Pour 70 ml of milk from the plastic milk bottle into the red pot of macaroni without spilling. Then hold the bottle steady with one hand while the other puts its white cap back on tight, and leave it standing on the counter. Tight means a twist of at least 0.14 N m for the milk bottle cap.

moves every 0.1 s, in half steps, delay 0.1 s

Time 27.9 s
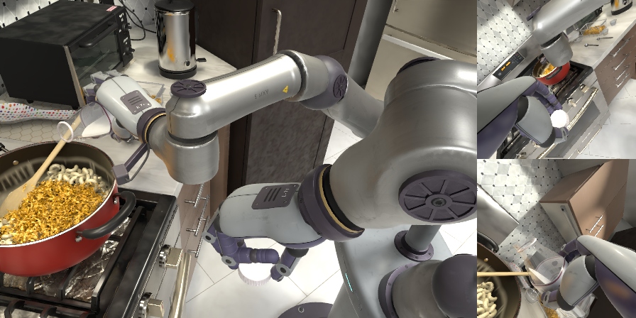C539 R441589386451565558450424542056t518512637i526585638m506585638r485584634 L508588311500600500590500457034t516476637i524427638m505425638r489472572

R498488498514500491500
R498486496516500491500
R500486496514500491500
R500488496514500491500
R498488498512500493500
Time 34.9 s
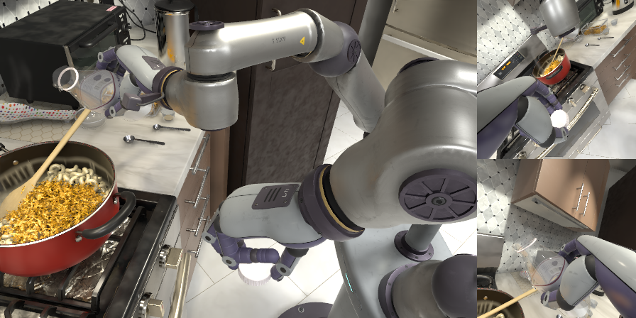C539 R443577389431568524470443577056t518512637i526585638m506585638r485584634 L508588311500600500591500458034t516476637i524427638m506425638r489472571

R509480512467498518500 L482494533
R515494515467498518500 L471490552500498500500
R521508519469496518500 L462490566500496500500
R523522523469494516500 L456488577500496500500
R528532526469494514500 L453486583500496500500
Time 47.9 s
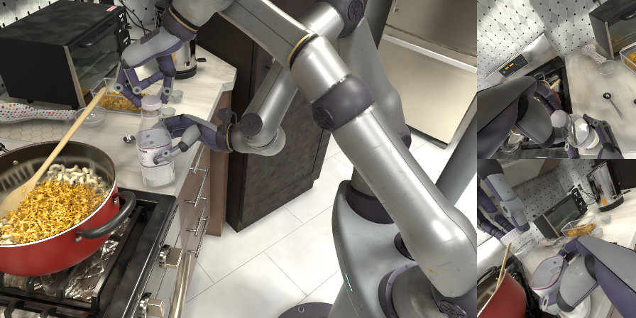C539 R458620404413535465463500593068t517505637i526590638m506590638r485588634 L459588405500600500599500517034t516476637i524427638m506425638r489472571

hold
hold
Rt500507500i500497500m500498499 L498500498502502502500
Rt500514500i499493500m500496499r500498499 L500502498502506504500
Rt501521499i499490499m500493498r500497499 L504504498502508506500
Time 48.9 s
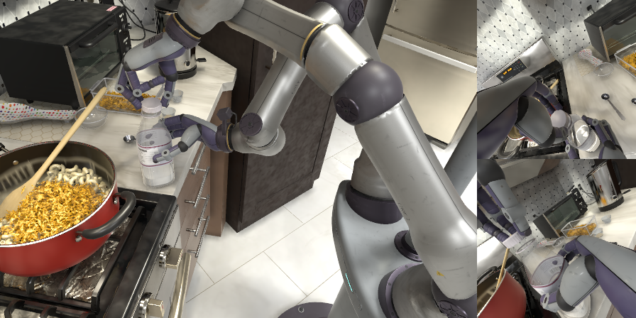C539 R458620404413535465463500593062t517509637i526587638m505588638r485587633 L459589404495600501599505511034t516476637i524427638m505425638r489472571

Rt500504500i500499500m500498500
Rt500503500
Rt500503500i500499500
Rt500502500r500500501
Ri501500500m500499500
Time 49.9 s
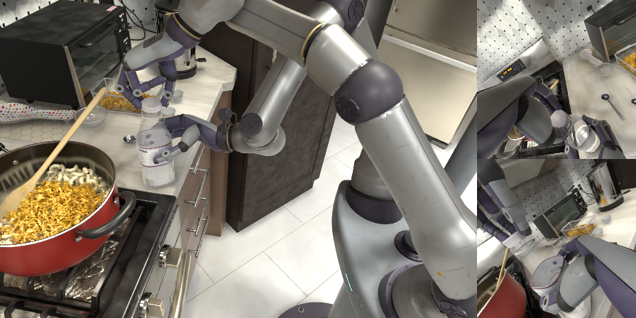C539 R458620404413535465463500593066t517506637i526588638m506589638r485588634 L459589405495600501599505511034t516476637i524427638m505425638r489472571

Ri500498500
hold
hold
hold
Rt500505501
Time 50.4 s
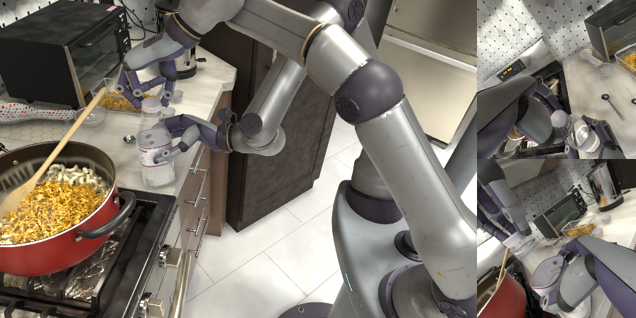C539 R458620404413535465463500593065t517507637i526588638m505589638r485588634 L459589405495600501599505511034t516476637i524427638m506425638r489472571

hold
Ri500499500
Rt501510500i500497500m500496500
Rt501515499i500494499m500495499r500498500
Rt501522498i499490499m500493499r500497500
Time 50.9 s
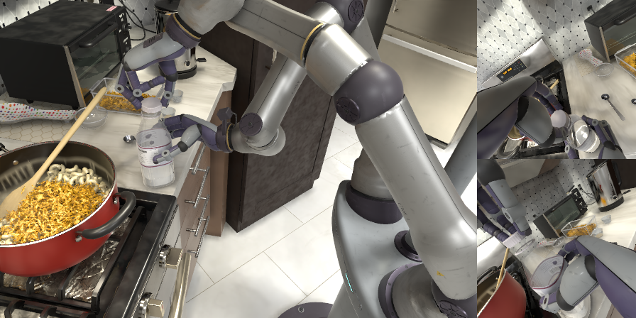C539 R458620404413535465463500593064t517508637i526588638m506589638r485588634 L459589405495600501599505511034t516476637i524427638m505425638r489472571

Rt501519498
Rt500514499i500493499m500494498
Rt500509500i500495500m500496499r500498500
Rt500505500i500497500
Rt500504500i500498500m500497500
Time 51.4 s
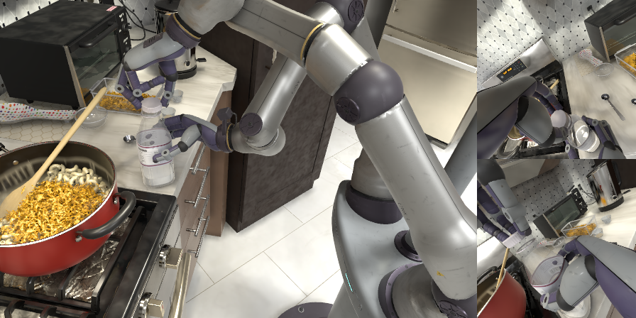C539 R458620404413535465463500593062t518509637i526587638m506588638r485587634 L459589405495600501599505511034t516476637i524427638m506425638r489472571

Rt500503500i500499500m500498500
Rt500503500r500499500
Rt500503500i501500500m500498500 Lt501478495m500511496
Rt500503500
Rt500503500m500498500
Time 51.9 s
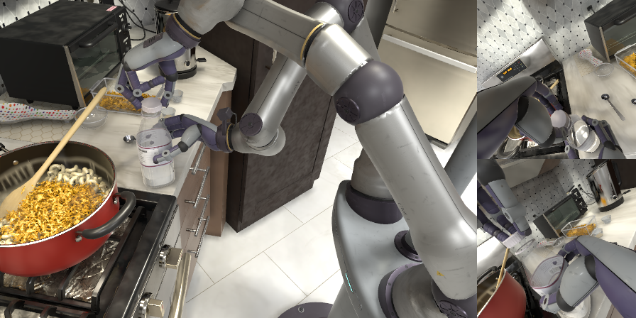C539 R458620404413535465463500593065t517507637i526588638m506588638r485587634 L459589405495600501599505511034t516476637i524427638m506425638r489472571

Rr500499500
Rt500505500i500499500
Rt500506500
Ri500498500m500497499
hold
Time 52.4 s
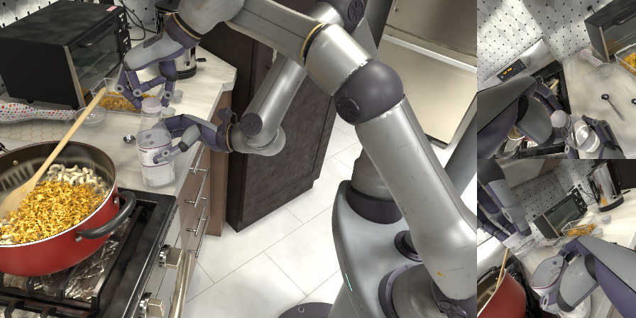C539 R458620404413535465463500593065t517507637i526588638m506588638r485587634 L459589405495600501599505511034t516476637i524427638m506425638r489472571

hold
hold
hold
hold
hold
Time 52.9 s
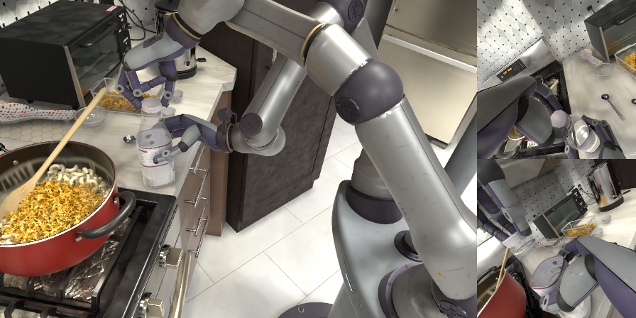C539 R458620404413535465463500593065t517506637i526588638m505588638r485587634 L459589405495600501599505511034t516476637i524427638m505425638r489472571

hold
hold
hold
hold
hold
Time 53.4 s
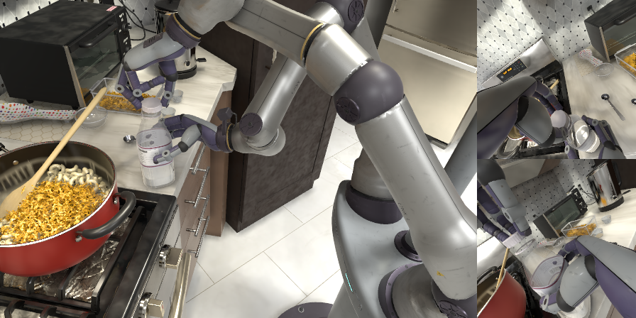C539 R458620404413535465463500593065t517507637i526588638m505588638r485587634 L459589405495600501599505511034t516476637i524427638m505425638r489472571

hold
hold
hold
hold
hold
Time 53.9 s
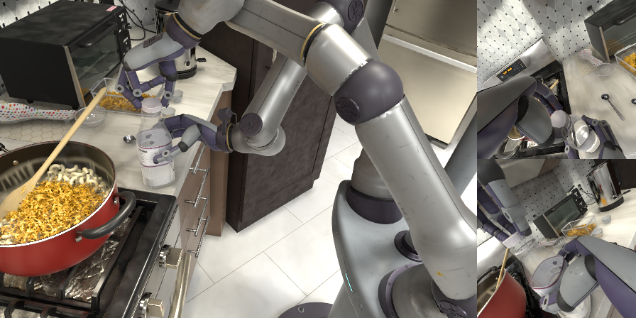C539 R458620404413535465463500593065t517507637i526588638m505588638r485587634 L459589405495600501599505511034t516476637i524427638m505425638r489472571

hold
hold
hold
L502502498500502500500
hold
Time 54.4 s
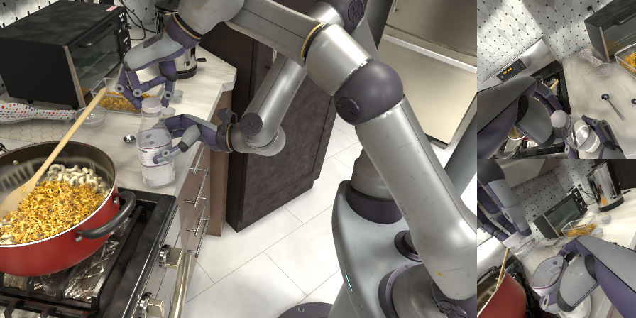C539 R458620404413535465463500593065t517507637i526588638m506588638r485587634 L459589404495600501599505510034t516476637i524427638m506425638r489472571

L500502500
L498502502
L498500500
L496500500
hold
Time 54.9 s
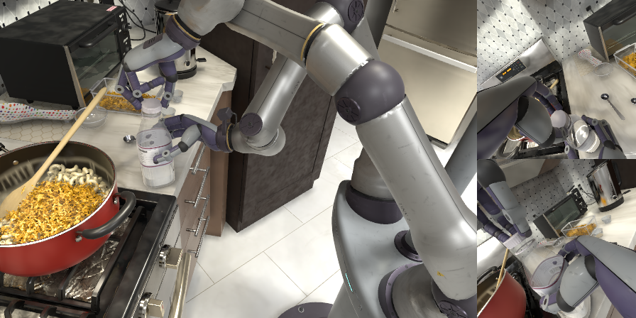C539 R458620404413535465463500593065t517507637i526588638m506588638r485587634 L459589404495600501599505510034t516476637i524427638m506425638r489472571

L498500500
L498500500
L498502500
hold
hold
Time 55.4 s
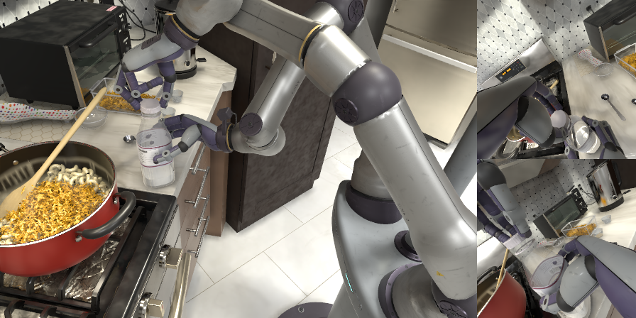C539 R458620404413535465463500593065t517507637i526588638m505588638r485587634 L458590404495600501599505510034t516476637i524427638m505425638r489472571

hold
hold
hold
L500502500500506500500
L500504500500514500500
